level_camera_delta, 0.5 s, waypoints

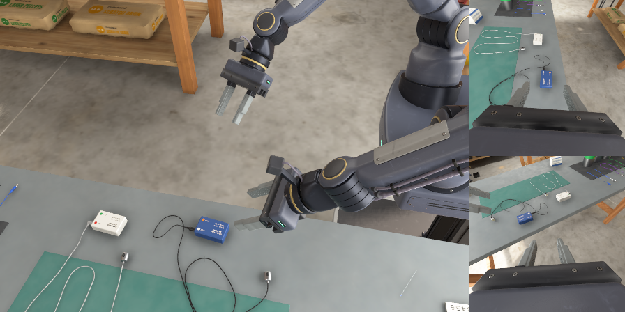R -52 629 686, -48 64 -60, -78 0 63, 40. L -12 645 430, -72 65 26, 34 1 94, 69. Camera 783, -5 75 66, 100 6 0

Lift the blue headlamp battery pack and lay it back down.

done
